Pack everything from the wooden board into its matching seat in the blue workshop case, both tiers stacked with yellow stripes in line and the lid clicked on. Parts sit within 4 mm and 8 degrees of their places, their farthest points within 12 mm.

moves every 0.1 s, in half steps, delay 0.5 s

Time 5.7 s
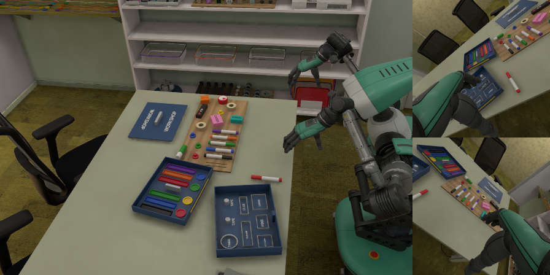C539 R590729609500600500401500513096t515488623i521606624m504606625r487607622l472604602e641722676 L572738520501600500599499487096t515512623i521394624m504394625r487393622l472396602e624737452

hold
R502494500 L502494500
R504484499e489498498 L504484499e494496503
R506472499500500502500e485490497 L506470499500500502500e493486503
R506460499e489476496 L506460501e496472503
R506452499500500502500e497464496 L506452501500500502500e503460504
R504446499e499460494 L504446499e503454506
R502442500e498458490 L500440500e500452508
R500448500e502458491 L500446500e503454507
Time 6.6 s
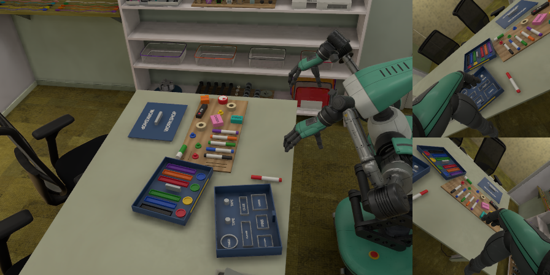C539 R590726609499600500401499513096t515488623i521606624m504606625r487607622l472604602e639722675 L572735519500600500599500487096t515512623i521394624m504394625r487393622l472396602e623736453

R500458500e505462495 L500456500e507458503
R500458500e506462497 L500458500e509458502
R502454500e509458496 L500454500e509454502
R500456500e509460496 L500458500e511456502
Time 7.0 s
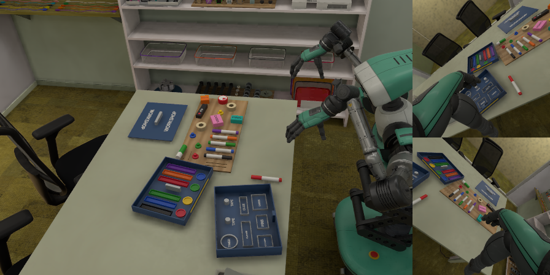C539 R592715609498600501401498513096t515488623i521606624m504606625r487607622l472604602e639713674 L573723519499600500599501487096t515512623i521394624m504394625r487393622l472396602e623727454

R500462500e507466497 L500462500e509462502
R498466500e506468497 L498466500e507466503
R498460500e507464497 L500458500e507462505
R500458500e507462495 L500458500e507460505
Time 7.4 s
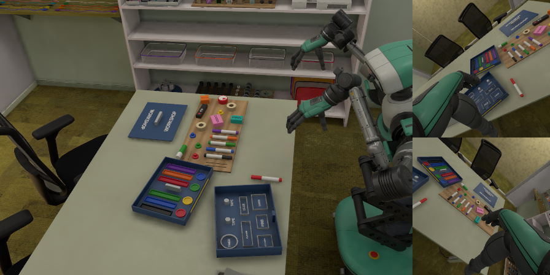C539 R592704609498600501401498513096t515488623i521606624m504606625r487607622l472604602e640705672 L573712519500600500599500487096t515512623i521394624m504394625r487393622l472396602e625717455

R502462500e507466497 L500462500e507462503
R500464500e505468495 L498462500e507464505
R498464500e505468495 L498464500e507464505
R498462500e505466495 L500462500e505464505
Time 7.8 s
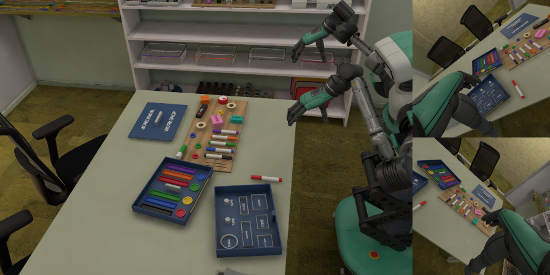C539 R591696609498600501401498513096t515488623i521606624m504606625r487607622l472604602e642697671 L573704519500600500599500487096t515512623i521394624m504394625r487393622l472396602e626709456

R498458500e505464493 L500458500e505462507
R500456500e502464491 L500454500e503460507
R498458500e500466492 L498458500e502462510
R496464501500500498500e500470492 L496464501500500498500e502466508
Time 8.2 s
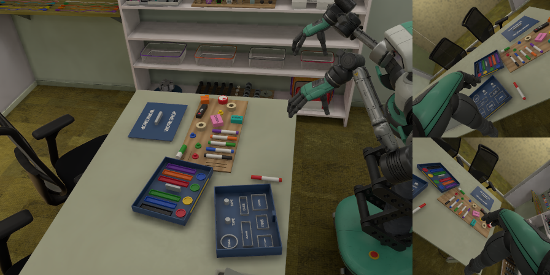C539 R591688609499600501401498513096t515488623i521606624m504606625r487607622l472604602e643690670 L572697519500600500599500487096t515512623i521394624m504394625r487393622l472396602e627702457

R496474501e501476494 L496474501e503472506
R496486501e497492494 L496486501e499488506
Re493504493 Le495500507
hold
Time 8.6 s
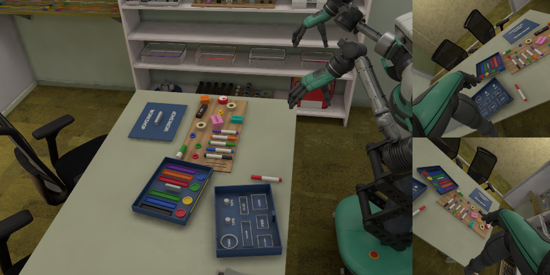C539 R591680609498600501401498513096t515488623i521606624m504606625r487607622l472604602e644683669 L572689519500600500599500487096t515512623i521394624m504394625r487393622l472396602e628694458

hold
hold
hold
hold
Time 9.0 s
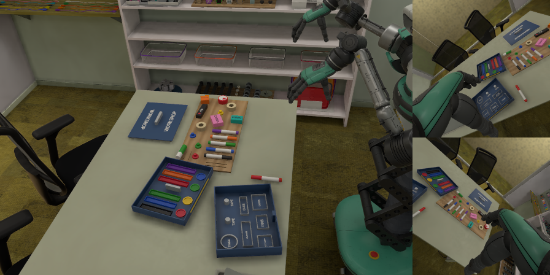C539 R590677609499600500401499513096t515488623i521606624m504606625r487607622l472604602e643680667 L572685520501600500599499487096t515512623i521394624m504394625r487393622l472396602e628690459

B503499505
L500498500 B508498515
B514496527
B519495538
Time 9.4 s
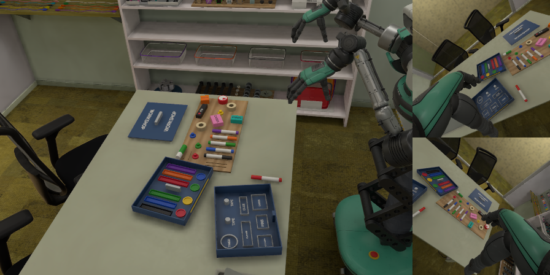C539 R590677609499600500401499513096t515488623i521606624m504606625r487607622l472604602e643681667 L571685520501600499599499487096t515512623i521394624m504394625r487393622l472396602e628691459

B525494548
B530493556
B534492564
B536491570
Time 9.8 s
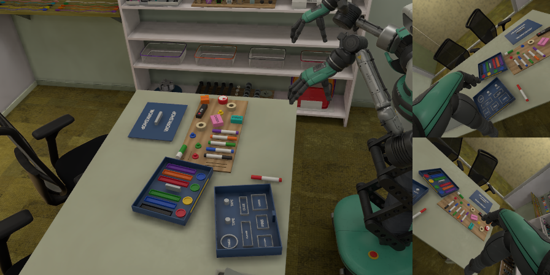C539 R585676605499600500400499508096t515488623i521606624m504606625r487607622l472604602e636681666 L571685514500600500600500493096t515512623i521394624m504394625r487393622l472396602e629691458

B539491576
B541491579
B542491580
B542491579
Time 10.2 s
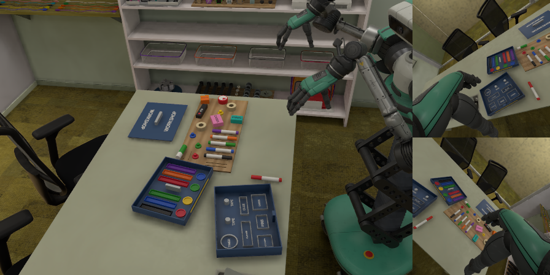C539 R569677592499600500400499493096t515488623i521606624m504606625r487607622l472604602e609681659 L568685500500600500600500507096t515512623i521394624m504394625r487393622l472396602e635691452

B541491578
B539491575
B536491570
B532492563
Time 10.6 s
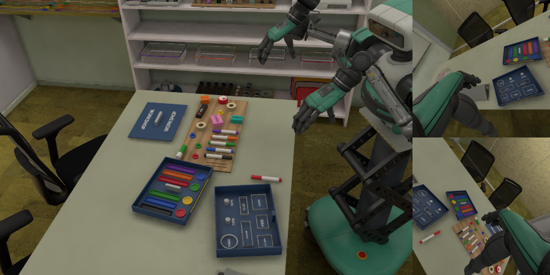C539 R549677568499600500404499471096t515488623i521606624m504606625r487607622l472604602e574681642 L569685478501600500596500529096t515512623i521394624m504394625r487393622l472396602e645691446

B528493555
B524494546
B519495536
B513496525
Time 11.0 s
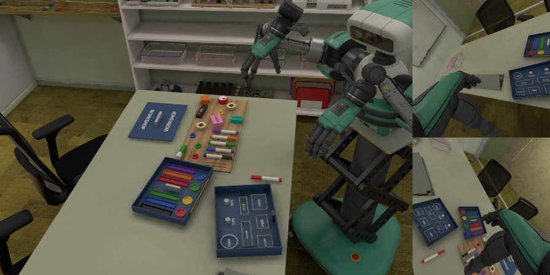C539 R535677540499600500413499451096t515488623i521606624m504606625r487607622l472604602e544681618 L574685457501600500587499549096t515512623i521394624m504394625r487393622l472396602e655691442

B507498513
hold
hold
hold
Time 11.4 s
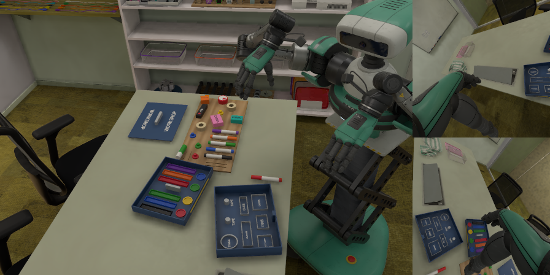C539 R530677520499600500421500439096t515488623i521606624m504606625r487607622l472604602e527681599 L580685443501600500579499561096t515512623i521394624m504394625r487393622l472396602e663691441

hold
hold
hold
Rr500499500
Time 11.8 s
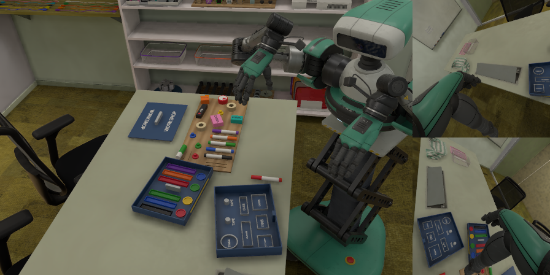C539 R530676518499600500422499438096t515488623i521606624m504606625r487607622l472604602e525681596 L582685442501600500578500562096t515512623i521394624m504394625r487393622l472396602e664691441

Ri501500500m501500500r500480501l501492504
Ri502500500m502500500r501448487l503463506
Ri502500500r502437457l507439486
Rr502458447l506447460
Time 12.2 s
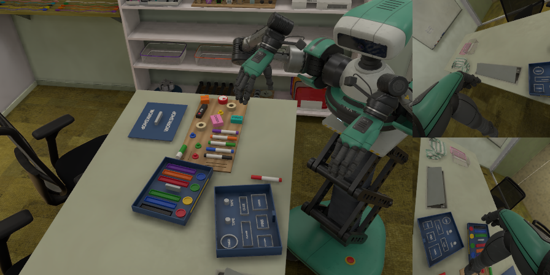C539 R530677518499600500422499438096t515488623i521606624m504606625r487607622l472604602e525681596 L581685442501600500578499562096t515512623i521394624m504394625r487393622l472396602e664691441

Rr502486461l505473456
Rr501499487l501496474
Rr500500498l500500491
R500500502t500502501i500494501m500497500r500500497l500501494 L500502500
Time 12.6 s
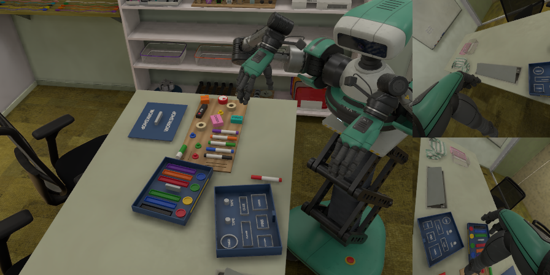C539 R530677518499600500422499438096t515488623i523605624m506606625r489544594l476552600e525681596 L581685442501600500578499562096t515512623i521394624m504394625r487393622l472396602e664691441

R493510516t500508501i500489501m500492500e499502527 L499516494
R484524532t500511501i501486501m500488500e499502555 L497534486
R473542552500504500500t500512501i501489500m500488500e498514582 L496556478
R467554570500510500500t500507500i500496500m500490500e504528593 L495574473e519516502
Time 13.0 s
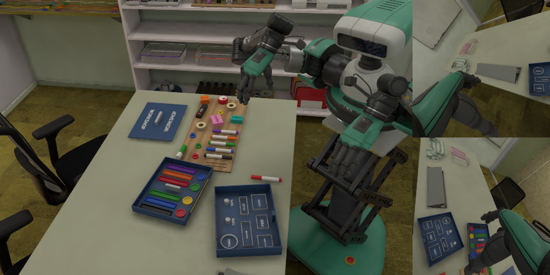C539 R530677518499600500422499438096t515488623i523606624m506606625r490540570l479539564e525681596 L581685442501600500578499562096t515512623i521394624m504394625r487393622l472396602e664691441

R463564581500514500500t500505500i500498500m500495500e509540598 L495590464e543534502
R461564583500516500500t500501500m501500500e517542597 L495594462
R459566581500518500500t500507501i500495500m500497500r500501499e527534599 L495598462
R459566581500518500500t500502500i500499500m500498500r500501500 L492594461
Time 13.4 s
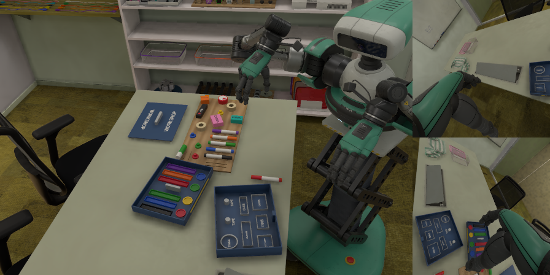C539 R527681524499600500421499439079t515499624i524591626m506595625r490540566l479539559e525682606 L581692440501600500578499562096t515512623i521394624m504394625r487393622l472396602e667694441

R459566583502518500500t500506500i500499500m500497500r500500499 L492594461
R459566583502518500500t500499499i500502500m501500500r500500501 L493594463
R459566583500518500500m500501500 L495590464
R461566583500516500500m500501500 L495584466
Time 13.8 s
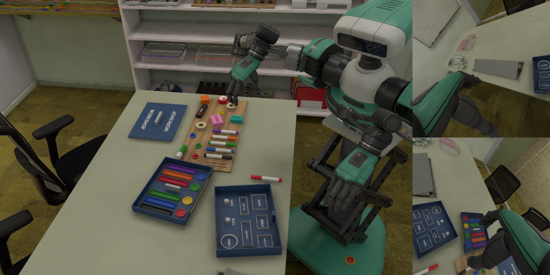C539 R519695541499600499415499448070t515504625i524588626m506590625r490540566l479539559e528690627 L580711432501600500578499562096t515512623i521394624m504394625r487393622l472396602e675700441

R461566583500516500500 L495564474498500502500
R461566583500518500500 L497544482
R462566585500518500500 L498520492
R462568585502518500500 L500506498
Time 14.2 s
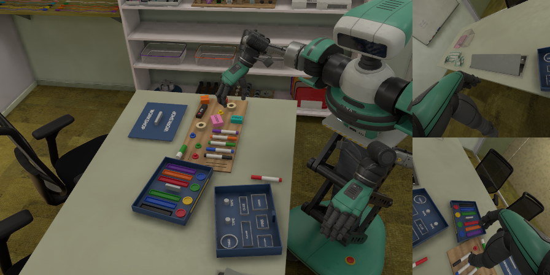C539 R510709558499600500409499459067t515506624i524588626m507588625r490540566l479539559e539694647 L578731424501600500578499562096t515512623i521394624m504394625r487393622l472396602e679706442

R465568584502518500500e562494537 L500498500
R470568585500518500500e561494531
R480566587500518502500e565492530
R491568589500518502500
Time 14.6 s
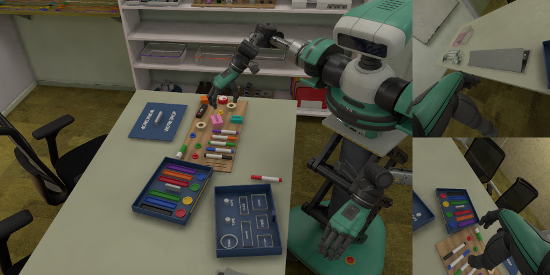C539 R501725577499600500404499472068t515505624i524588626m506588625r490540566l479539559e555693661 L578741420500600499578500562096t515512623i521394624m504394625r487393622l472396602e680708443

R505568589500518502500
R513568589500518500500
R522566590500518500500
R527566588500518500500
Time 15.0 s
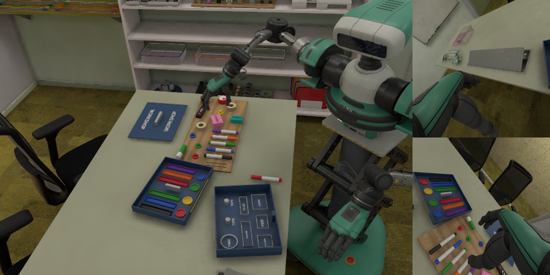C539 R496739595499600500401499485068t515505624i524588626m506588625r490540567l479539559e568692668 L577741420500600499578500562096t515512623i521394624m504394625r487393622l472396602e680708443

R537562586502518500500e567492507
R543560585502518500500e566496505
R551558582500518500500e567494501
R556556579500516500500e569494499
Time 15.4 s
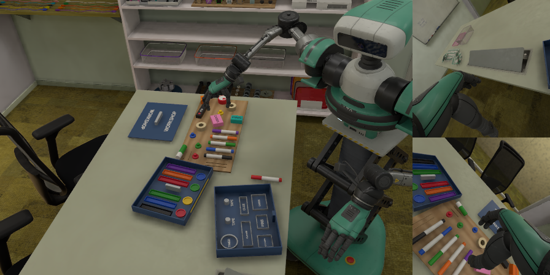C539 R498752611499600500400499496068t515505624i524588626m506588625r490540567l479539559e582688672 L578741420500600499578500562096t515512623i521394624m504394625r487393622l472396602e680708443

R559556574500516500500e562496494
R553554565500516500500e544484494
R539548545502512500500e513480495
R521540526502508500500e494486499
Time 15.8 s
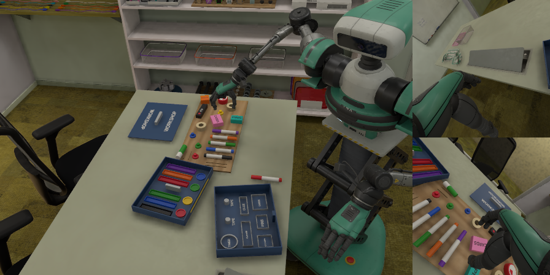C539 R508766631499600500401499511068t515505624i524588626m506588625r490540567l479539559e597686673 L577741420500600499578500562096t515512623i521394624m504394625r487393622l472396602e680708443

R508524511
hold
hold
hold
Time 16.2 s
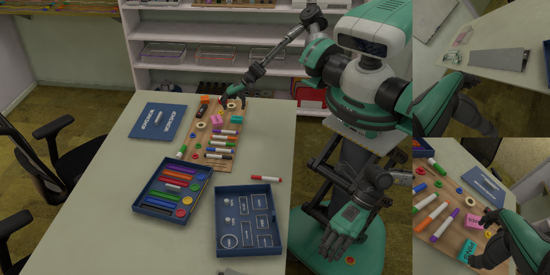C539 R517776642499600500402499520068t515505624i524588626m506588625r490540567l479539559e606683672 L578741420500600499578500562096t515512623i521394624m504394625r487393622l472396602e680708443

hold
hold
R500518500e486498503
R502536500e472506503
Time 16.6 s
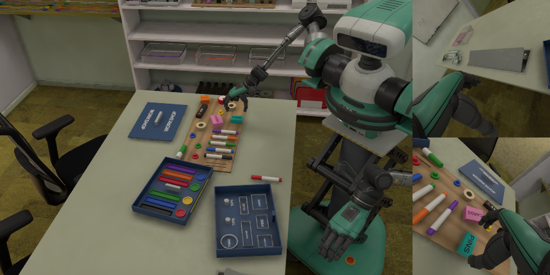C539 R518779643499600501402499521068t515505624i524588626m506588625r490540567l479539559e605683672 L577741420500600499578500562096t515512623i521394624m504394625r487393622l472396602e680708443

R502552502500500498500
R500556502t500505500i500498500m500497500
R500548500t500507500i500496500m500495500
R500532500i500496500m500495500
R502514500t500505500i500496500m500495500
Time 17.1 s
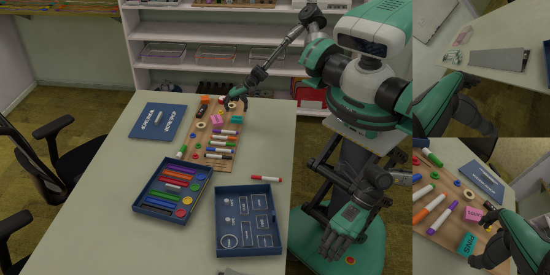C539 R518781643499600501402499521068t515505624i524588626m506588625r490540567l479539559e602683672 L578741420500600499578500562096t515512623i521394624m504394625r487393622l472396602e680708443

Rt500505500i500495500m500495500
Rm500495500
Rt500499500i500495500m500500499
Rt500504500i500499500m500499500r500500499
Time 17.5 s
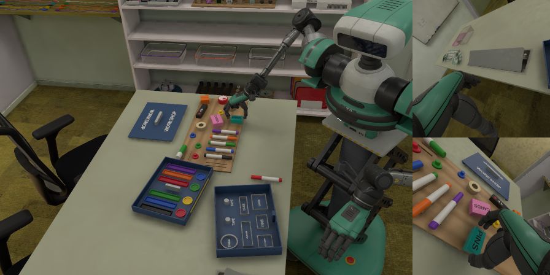C539 R518792643500600501402500521060t515510624i524586626m506585625r490540567l479539559e598690673 L577741420500600499578500562096t515512623i521394624m504394625r487393622l472396602e680708443

Rt500510499i500497499m500496499r500500497l500500498
R500500500t501516498i499495499m500493499
Rr500500497l501500497
Rt501515499i499492500m500491499r500500497
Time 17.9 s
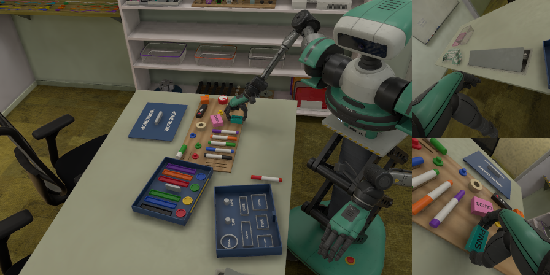C539 R519793643500600501402500521054t515513624i524582626m506581626r490540567l479539559e598690673 L578741420500600499578500562096t515512623i521394624m504394625r487393622l472396602e680708443

Rr500500497l501501498
R500496500r500500497l500500498
R500482500t501515498r500500497l500500498
R498464498
